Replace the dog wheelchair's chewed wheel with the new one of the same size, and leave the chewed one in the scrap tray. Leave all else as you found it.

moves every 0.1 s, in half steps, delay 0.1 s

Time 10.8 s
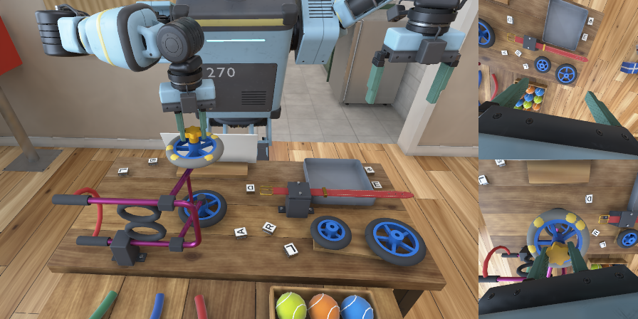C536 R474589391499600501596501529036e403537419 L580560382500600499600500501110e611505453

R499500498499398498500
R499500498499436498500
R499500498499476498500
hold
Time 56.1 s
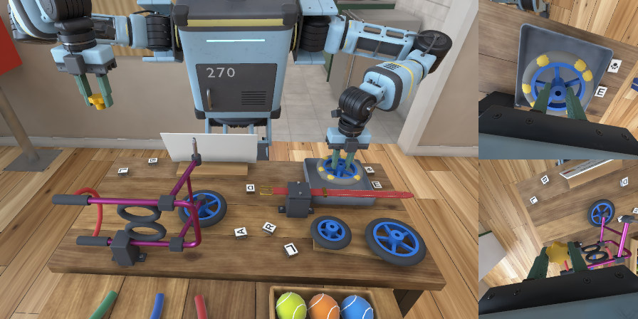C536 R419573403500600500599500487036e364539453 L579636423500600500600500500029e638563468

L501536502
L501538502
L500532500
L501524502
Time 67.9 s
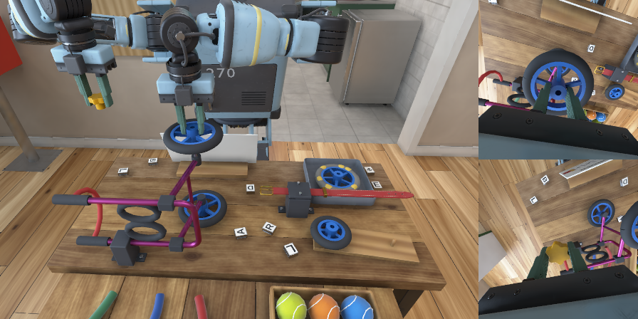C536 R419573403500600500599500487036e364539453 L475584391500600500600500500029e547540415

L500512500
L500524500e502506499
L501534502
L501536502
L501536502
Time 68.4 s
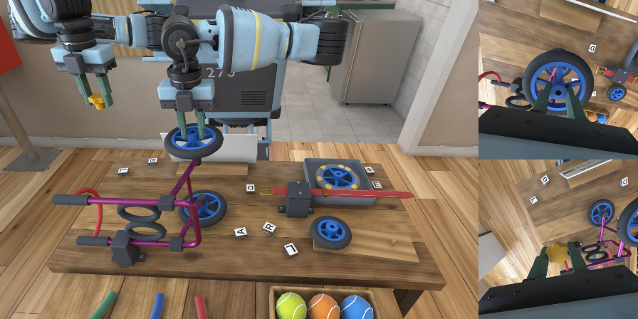C536 R419573403500600500599500487036e364539453 L475588391500600499600500500029e547541415

L500524503
L500512503
hold
L500504503
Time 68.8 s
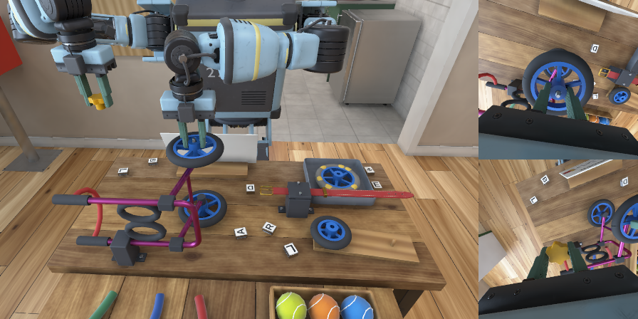C536 R419573403500600500599500487036e364539453 L475593391500600499600500501029e548544414

hold
L500504503500500500521
hold
hold
hold
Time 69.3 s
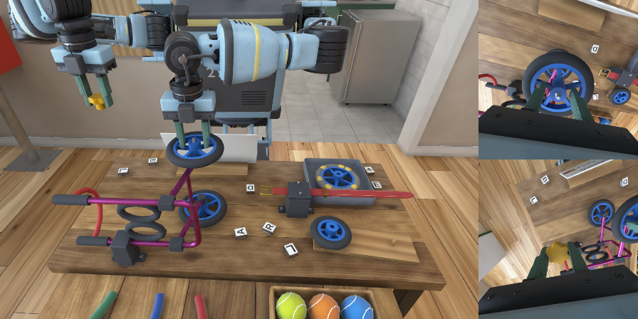C536 R419573403500600500599500487036e364539453 L475594391500600499600500500046e548544414

hold
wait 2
L500484500
L502464499
L506444501
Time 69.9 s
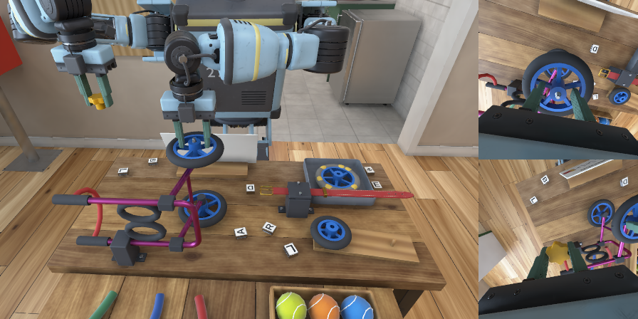C536 R419573403500600500599500487036e364539453 L475593391500600500600500501050e548544414

R503500500 L516436505
R518500497 L545448514e544470499
R537502493 L576466521e578478497
R559504486 L595482524502500499500e597486500
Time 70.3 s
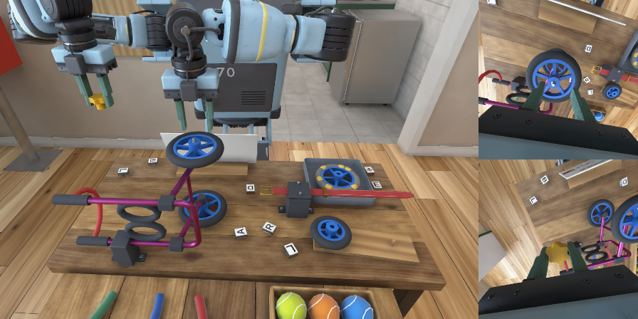C536 R420573403500600500599500487036e364539452 L479581392500600499600500500050e552538415

R578504481 L598486524
R590506480 L598492527
R597506480e560478440 L598492527
R600506480 L598492527
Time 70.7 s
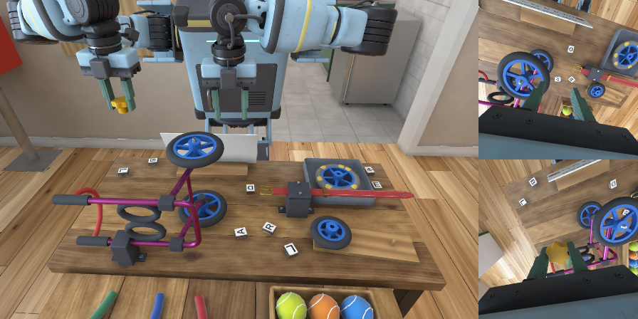C536 R435574399499600500599501486036e373536441 L500577398500600499600500500050e573536416

R602504479 L595492527
R600506478500500497500 L588492524
R599508479 L576492521
R592512479 L554494515
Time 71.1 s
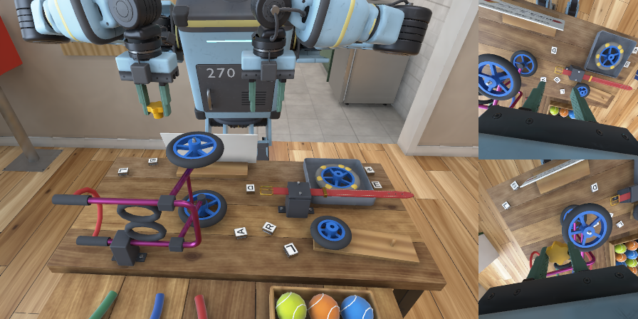C536 R457576395500600500599500486036e389533428 L520576404500600499600500500050e592537421

R580518483e567498465 L534496509
R549534489e540502480 L518500504
R521546494e516516488
R502544499
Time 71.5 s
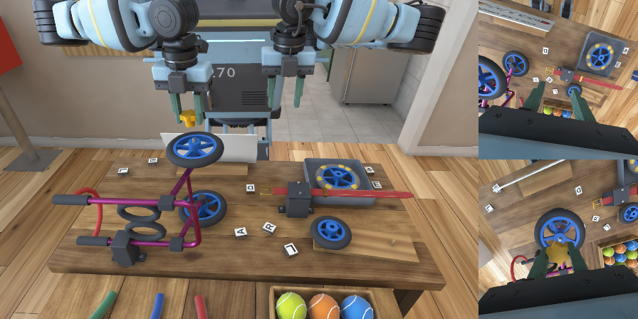C536 R473580391500600500599500486036e402532421 L528575406500600499600500500050e600538425

R497530500
R500520500
R501518502
R500512500 L500500500
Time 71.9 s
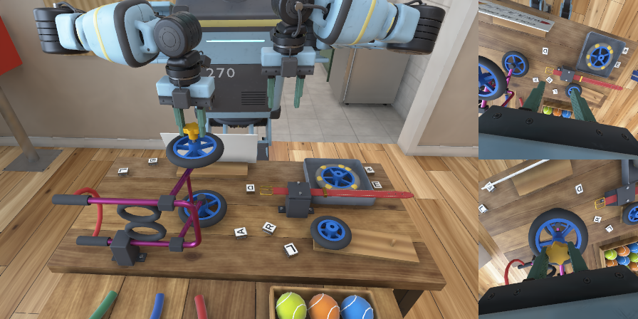C536 R474587391501600500599499486036e402536420 L528575406501600499600499500050e600538425

R500506503
hold
hold
R500506503500542500500
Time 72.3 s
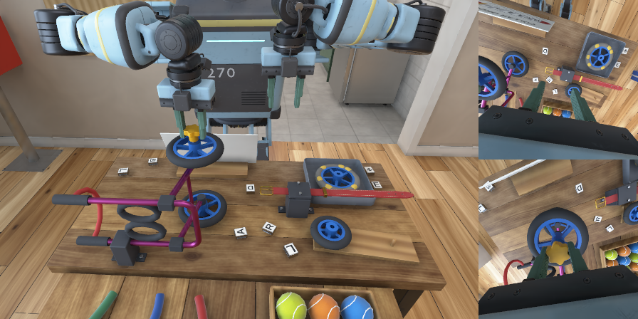C536 R474588391500600500599500486036e402537420 L528575406501600500600499500050e600538425

R500506503502584499500
R500506503502602499500e502484503
R500506503502604499500
R500506503502606499500
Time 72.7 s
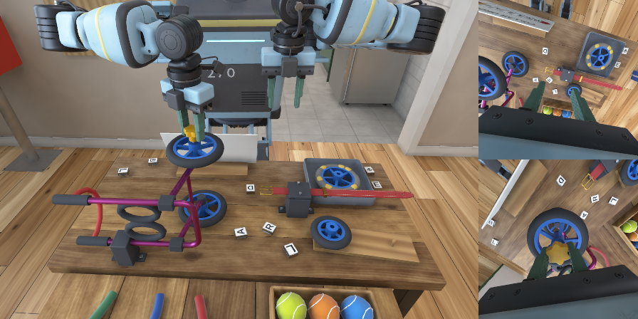C536 R474588391500600499576500435036e402535420 L528575406501600500600499500050e600538425

R500506503503606498500
R501506502503606498500e501484504
R501506502503606498500
R501506502502606499500
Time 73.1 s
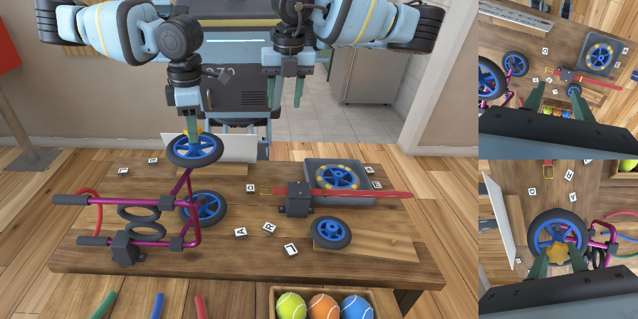C536 R474588391500600499508499400036e403532421 L528575406501600499600499500050e600538425

R501506502502606499500
R501506502503606498500
R501506502502606496500e504484505
R501506502500606497500
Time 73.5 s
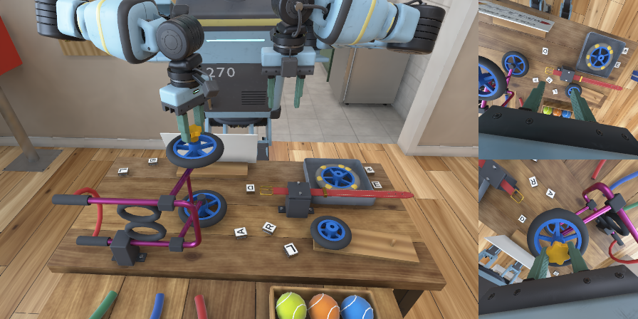C536 R474588391499600499437499423036e403529422 L528575406501600500600499500050e600538425

R501506502502604499500
R501506502502604496500
R501506502502606496500e505480506 L500500500
R501506502502606496500
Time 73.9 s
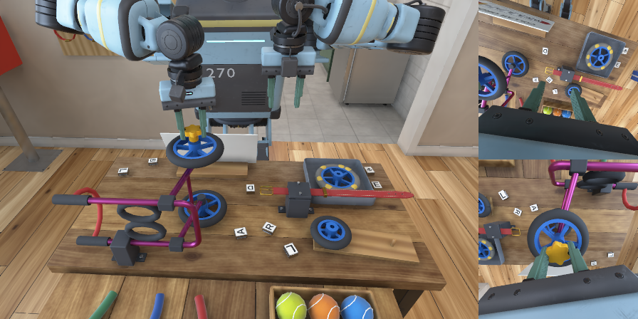C536 R474588391499600499401499488036e404525423 L528575406501600499600499500050e600538425

R501504502500606497500
R501504502500606497500
R501504502502606496500
R501504502502606496500e507476510
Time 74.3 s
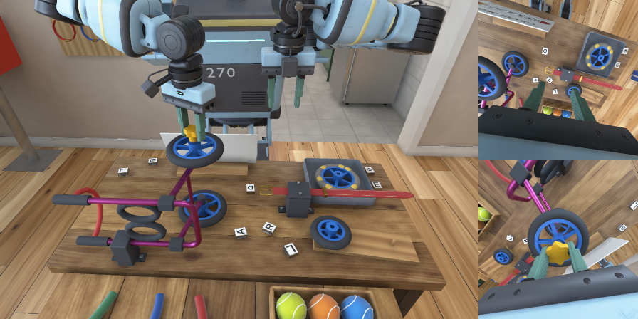C536 R474588391499600499421499561036e406520424 L528575406501600500600499500050e600538425

R501504502500606497500
R501504502500606497500
R501504502500598497500
R501504502500562497500
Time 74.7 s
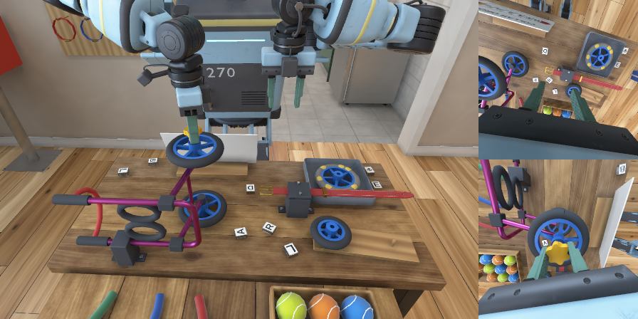C536 R474588391499600500485500599036e408515426 L528575406501600499600499500050e600538425

R500504503500524497500
hold
hold
R501504502500500497513
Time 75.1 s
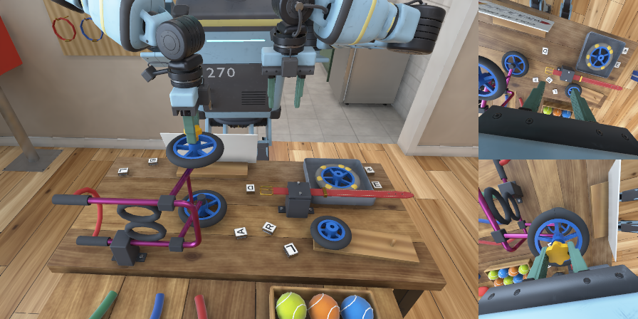C536 R474588391500600500503500600036e409513427 L528575406501600500600499500050e600538425

hold
hold
R500500500500500500500
R500500500500494500500
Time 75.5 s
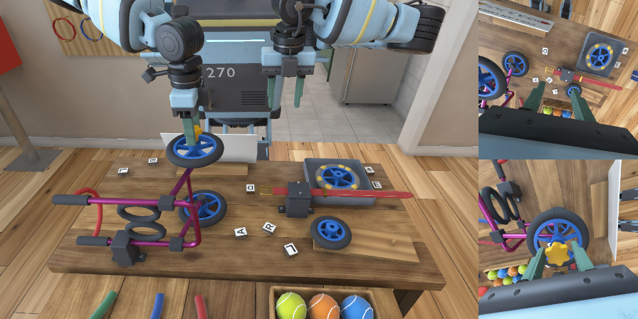C536 R474589391500600500503500600049e408514427 L528575406501600499600499500050e600538425

R500500500500456500500
R500500500498414501500
R500500500498394501500
R500500500500392500500e490522493
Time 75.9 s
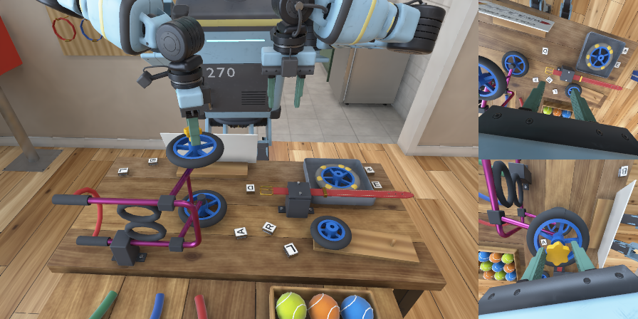C536 R474589391500600500462500593049e407516426 L528575406501600499600499500050e600538425

R499500498500392500500
R500500500498390501500
R500498500498390501500
R500500500500390500500e494522492
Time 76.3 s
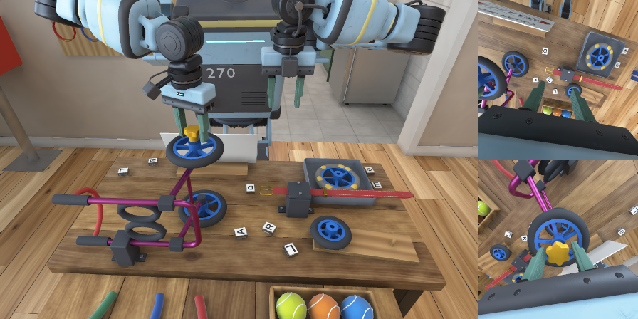C536 R474588391500600500407500537049e405521424 L528575406501600499600499500050e600538425

R499500498500392500500
R500500500499392498500
R500502500497392500500e494520495
R500500500498390501500
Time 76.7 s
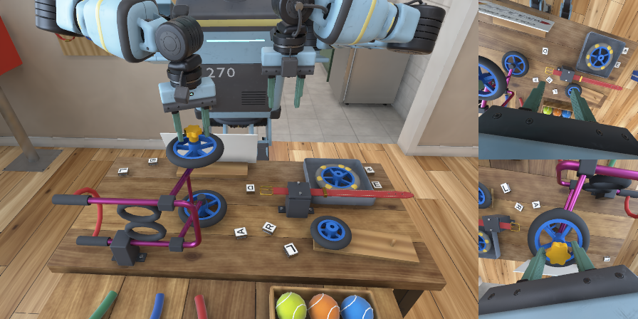C536 R474589391501600500409501459049e404526423 L528575406501600500600499500050e600538425

R500500500498390501500e501514494
R500500500500392500500
R500500500500392500500
R500500500498390501500
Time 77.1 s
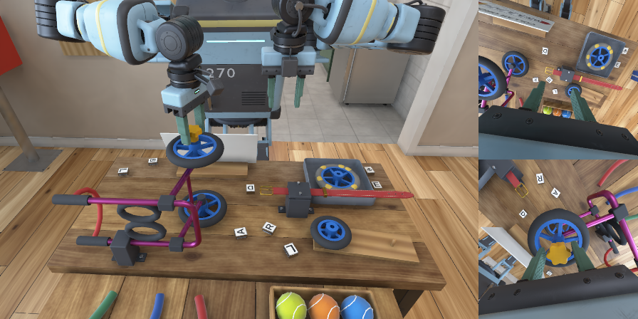C536 R474588391500600500466500406049e403529422 L528575406501600499600499500050e600538425

R499500498498390501500e496512498
R500500500500390500500
R500500500500392500500
R500502500498392501500
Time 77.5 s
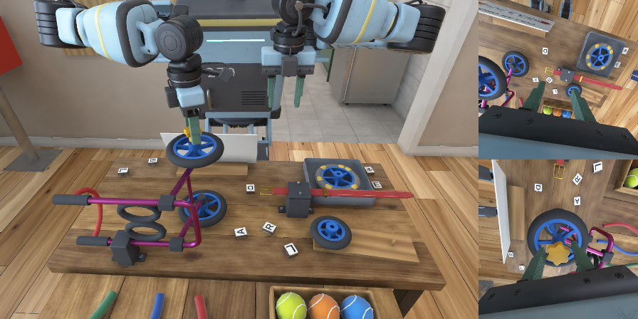C536 R474588391500600500545500411049e403533421 L528575406501600499600499500050e600538425

R500500500498390501500e500510497
R500500500498390501500
R500498500500392500500
R500500500500392500500
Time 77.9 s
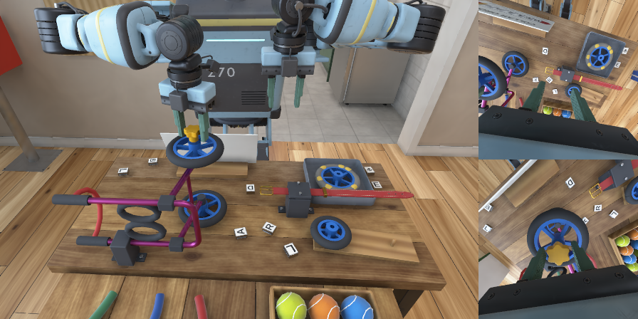C536 R474588391500600500595500470049e402536420 L528575406501600499600499500050e600538425

R499500498498392501500e499508498
R500500500498398501500
R500500500500434500500
hold
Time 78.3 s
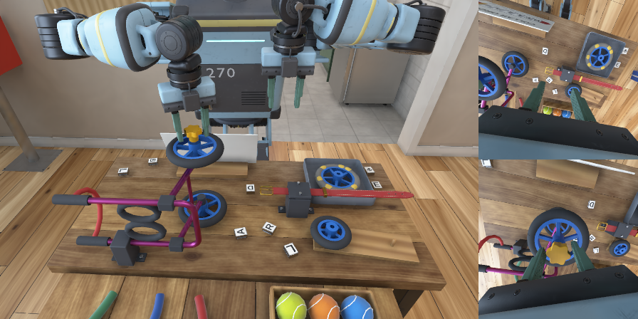C536 R474588391500600500590500543049e402539419 L528575406501600500600499500050e600538425

R500500500500496500500
R500500500500500500460
R500500500500500500460
R500500500500502500460
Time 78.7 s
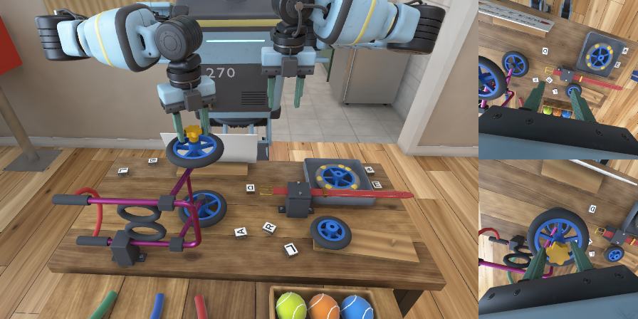C536 R474588391500600500588500547040e402539419 L528575406501600499600499500050e600538425

R500500500500502500463
R500500500500508500500
R500500500500544500500
R500500500500584500500e498486504
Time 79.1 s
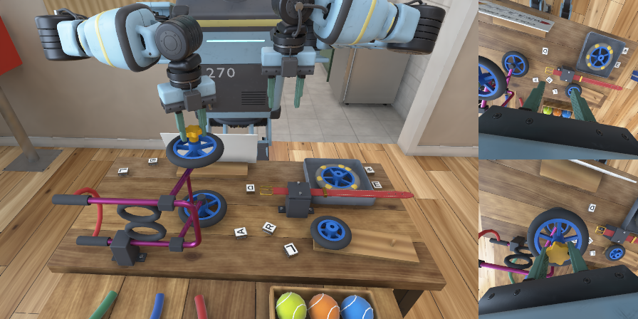C536 R474588391500600500589500545036e402539419 L528575406501600499600499500050e600538425

R500500500502606499500
R500500500502610499500
R500500500502608499500
R500500500502608499500e501482504
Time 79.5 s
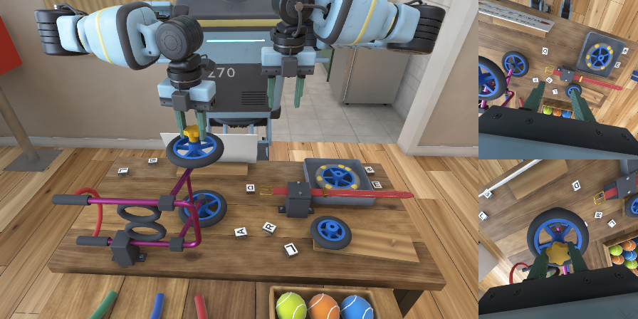C536 R474588391500600499594500467036e402537420 L528575406501600499600499500050e600538425

R500500500502610499500
R500500500503610498500
R500500500502610496500
R500500500500610497500e499482506
